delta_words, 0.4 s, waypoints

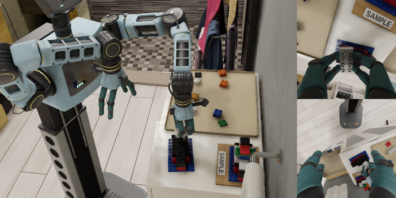R -166 777 918, 0 100 0, 55 0 83, 112, tips 19 -66 131, 19 66 131, -19 66 131, -19 -66 131. L 51 958 951, 0 100 1, 18 1 -98, 24, tips 18 20 130, 19 -21 131, -19 -20 130, -19 20 130. Base. Camera 1062, -5 64 76, 100 8 0

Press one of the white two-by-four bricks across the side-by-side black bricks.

R tipaway 0 L left 18 down 18 near 50 tipnear 1 cw 13 close 15t500471484i500545469m500545469r500458472 B500500500
